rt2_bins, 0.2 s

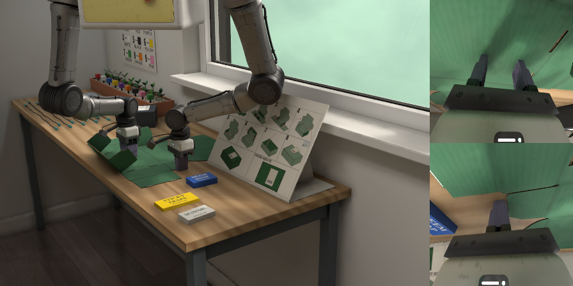R 201 0 792, 0 0 -100, 64 77 0, 0. L 285 246 795, 0 0 -100, 64 77 0, 50. Base. Camera -1323 -676 1421, 89 32 -31, 33 -94 -3

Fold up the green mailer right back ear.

0 129 129 128 128 128 128 254 128 128 128 128 128 128 120 128 128 128
